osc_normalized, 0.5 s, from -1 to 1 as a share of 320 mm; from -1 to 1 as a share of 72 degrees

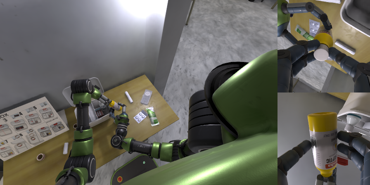R 500 -101 177, 96 -7 -25, -4 90 -43, 42, tips 0 -29 145, 12 30 147, -12 30 147. L 529 -66 244, -26 -43 -87, 91 20 -37, 13, tips 0 14 144, 12 -15 146, -12 -17 146. Base. Camera 93 -37 946, 47 -28 -84, -51 -86 0

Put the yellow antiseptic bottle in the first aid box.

[0.000, 0.000, 0.000, 0.000, 0.000, 0.000, 0.00, 0.000, -0.029, 0.003, 0.000, 0.025, 0.000, 0.000, 0.025, 0.000, 0.001, 0.000, 0.000, 0.000, 0.000, 0.000, 1.00, 0.000, 0.000, 0.000, 0.000, 0.000, 0.000, 0.000, 0.000, 0.000, 0.000, 0.000, 0.000]
